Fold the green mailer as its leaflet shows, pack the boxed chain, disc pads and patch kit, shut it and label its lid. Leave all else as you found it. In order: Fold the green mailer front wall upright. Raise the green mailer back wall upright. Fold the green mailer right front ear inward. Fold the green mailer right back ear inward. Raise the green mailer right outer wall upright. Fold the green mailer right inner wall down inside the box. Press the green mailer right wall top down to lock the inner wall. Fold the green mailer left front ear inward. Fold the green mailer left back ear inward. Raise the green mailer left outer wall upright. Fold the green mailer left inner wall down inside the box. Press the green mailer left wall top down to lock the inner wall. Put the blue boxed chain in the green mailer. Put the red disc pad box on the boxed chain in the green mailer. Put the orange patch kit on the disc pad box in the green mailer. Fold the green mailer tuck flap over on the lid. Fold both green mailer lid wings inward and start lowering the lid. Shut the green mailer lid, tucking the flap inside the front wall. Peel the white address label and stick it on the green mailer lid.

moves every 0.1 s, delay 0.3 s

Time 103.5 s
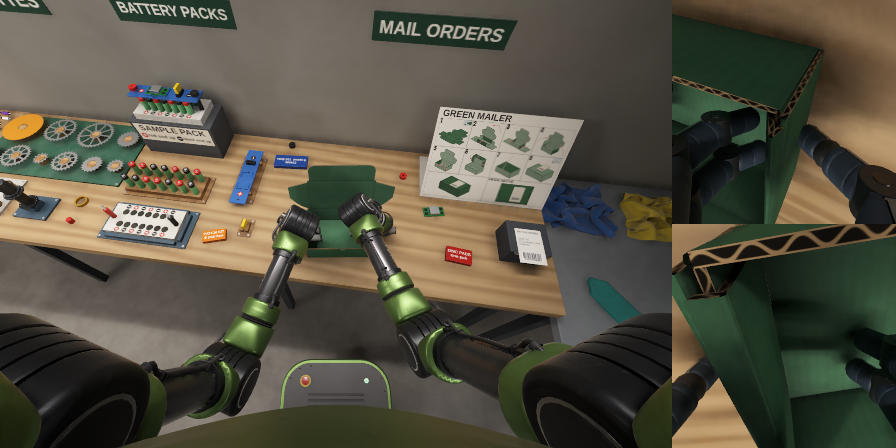C560 R531719363496596526400495503087t500448645i512555646m488551647e548656270 L481713354530589535405532498021t500517650i512475647m488483644e452660254 E500560

Ri500491503 Lt500489496i500502499m500502500
Rt500502501i500490502 Lt500484494i500507498m500508498
Lt500479491i500512496m500512496
Ri500489502 Lt500478490i500513496m500513496
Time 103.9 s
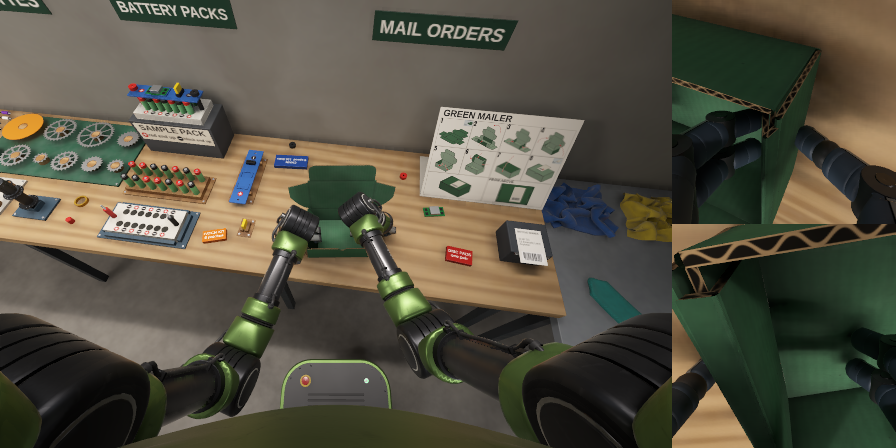C560 R531719363495597526400494503086t500449645i512553646m488551647e549656270 L481713354530589535405533498020t500515647i512478647m488478646e453660254 E500560

hold
R502507498500500498500i500489502 Lt500480491
R503499499500499500500
R503483499500499501500i500489502 L503501500i500512496m500513496
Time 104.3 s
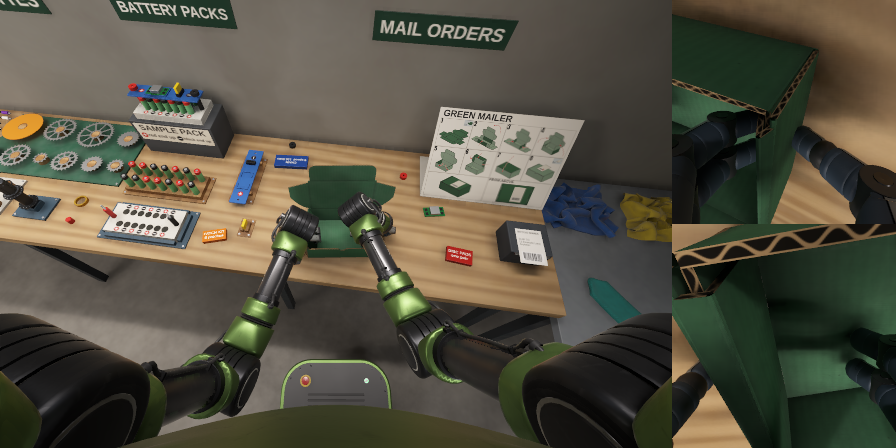C560 R531719363496597526400495503086t500448646i512552646m488551647e549656270 L481713354530589535405533498016t500513646i512479646m488480646e453659254 E500560

R502463499 L502502500
R501449499501500499500t500499500i500502500 L501503498t500484493i500513496m500514495
R500450498i500507499 L500505498
R500463498
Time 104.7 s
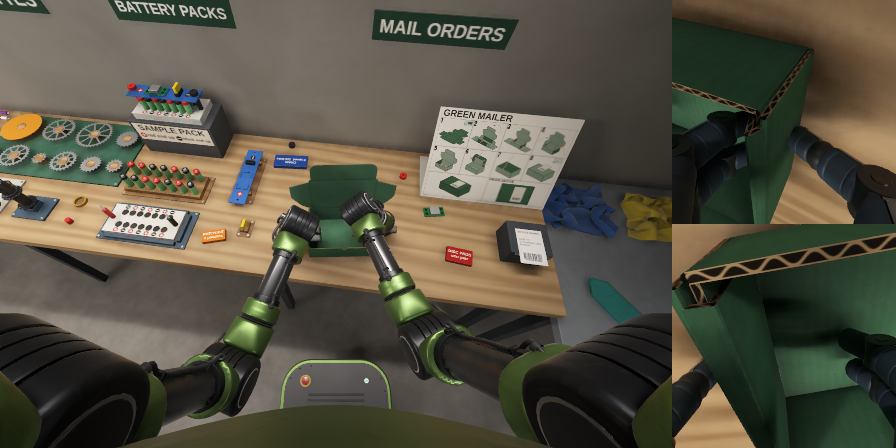C560 R531716362494597525400493502080t500450646i512543648m488551647e549656268 L481713353530589535406533498014t500510646i512479646m488479646e452659252 E500560

R499480499i500505499 L500505498
R500493500t500499499i500503499
L500504498t500487495m500515495
hold
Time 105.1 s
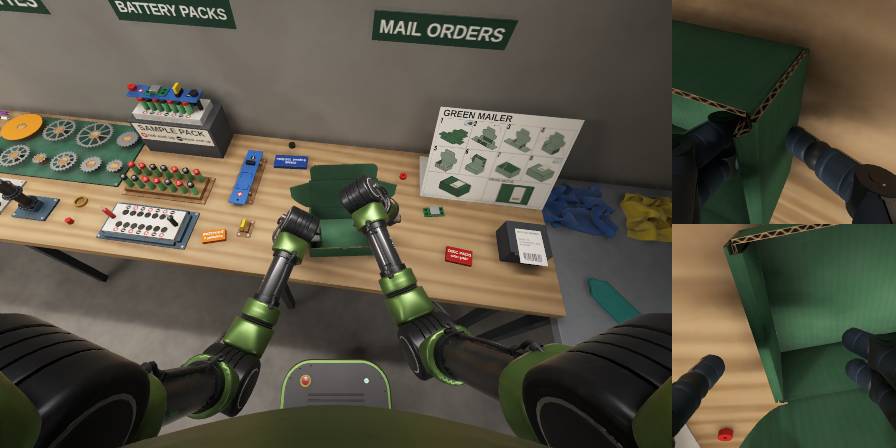C560 R531700362495596526400494502083t500449646i512548647m488551647e549656268 L481714354530588536406533498012t500508645i512480646m488480646e453659253 E500560

hold
hold
Rt500505500i500496500m500496500
Rt500513500i500488500m500488500
Rt500513500i500488500 Lt500489495m500516494
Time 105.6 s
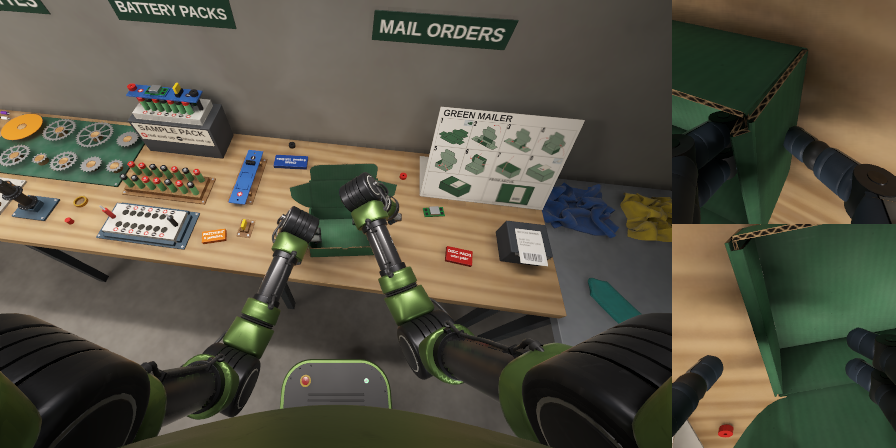C560 R531699362495596526400494502085t500448645i512551647m488551647e549656268 L481714354530588536406533498010t500508645i512480646m488480646e452659253 E500560

Rt500512500i500488500m500488500
Rt500512500i500488500m500488500
Rt500512500i500488500m500488500
Rt500512500i500488500m500488500
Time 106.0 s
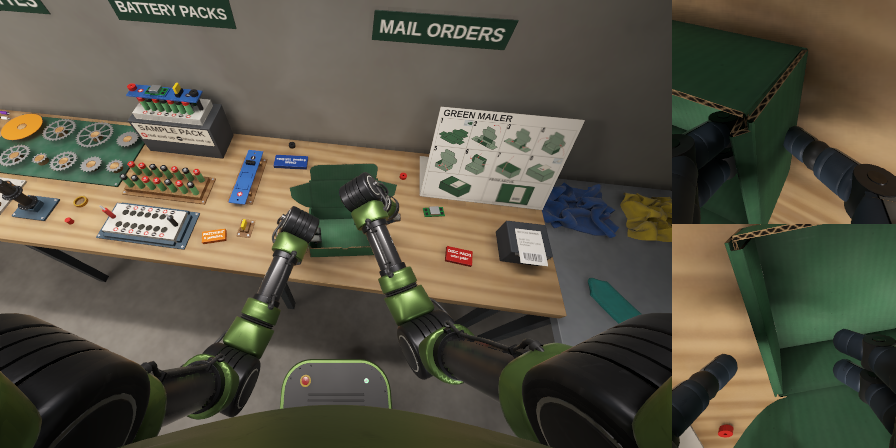C560 R531699362495596526400494502063t500460645i512540647m488540647e549656268 L481714354530588536406533498010t500508645i512480646m488480646e452659253 E500560

Rt500504500i500496500m500496500
Rt500508498i500493498m500493498
Rt500503500i500496500m500496500 Lt500490496i500513495
Rt500503500i500495500m500495500
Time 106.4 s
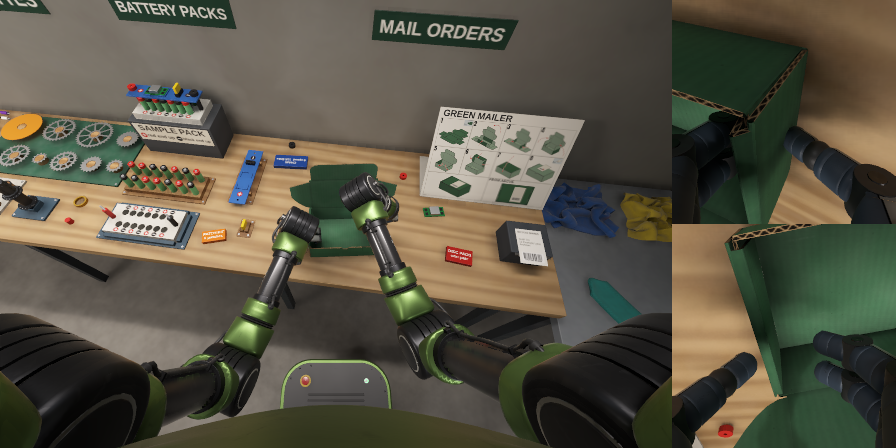C560 R531699362495596526400494502035t500474645i512527647m488527647e549656268 L481714354530588536406533498010t500508645i512481646m488480646e452659253 E500560

Rt500501500i500499500m500499500
Rt500514495i500489497m500489497
Rt500499500i500499500m500499500
R499498499t500506499i500494499m500494499
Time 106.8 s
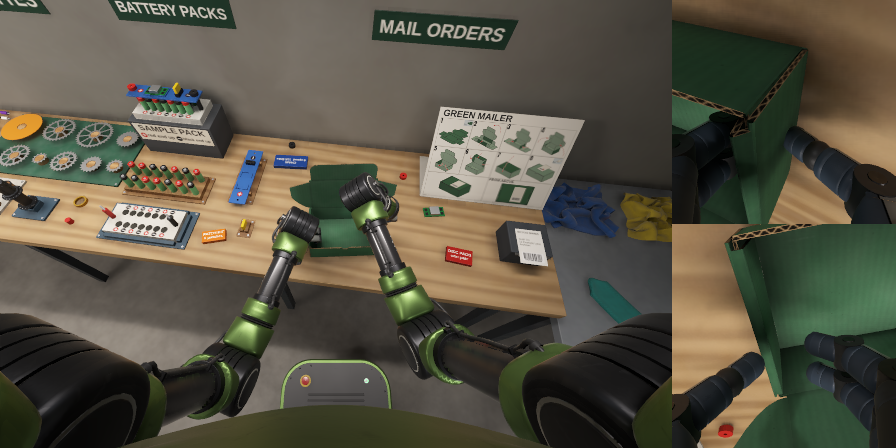C560 R531699362495596526400494502027t500478645i512522646m488522646e549656268 L481714354530588536406533498010t500508645i512481646m488480645e452659253 E500560

R492490501501499503500t500494503i500504502m500503502
R481481503503497507500t500496502i500503501m500503501
R463478504505495516500 Lm500517493
R448482504506492525500
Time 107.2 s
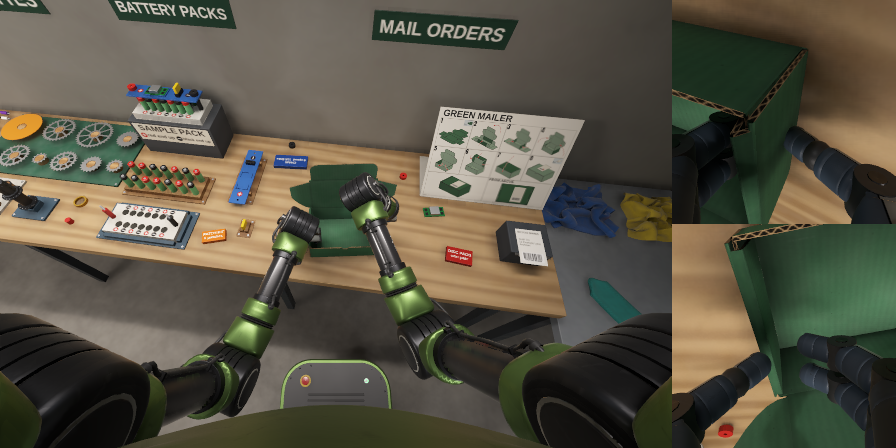C560 R531699362495596526400494502016t500483644i512517645m488517645e549656268 L481714354530588536406533498010t500508645i512481646m488480645e452659253 E500560

R438490505505492533500
R433496506502491537500
R431498508500490536500
R431498509499489534500
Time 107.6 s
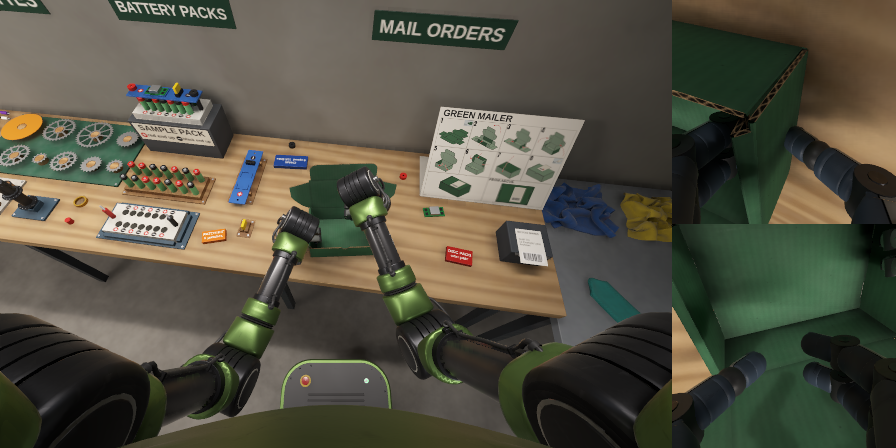C560 R516692363473591530404473494024t500479645i512520646m488520647e548656268 L481714354530588536406533498010t500508645i512481646m488481645e452659253 E500560

R436499505500490529500
R446503500500493523500
R462507497500496516500
R478513496500498510500
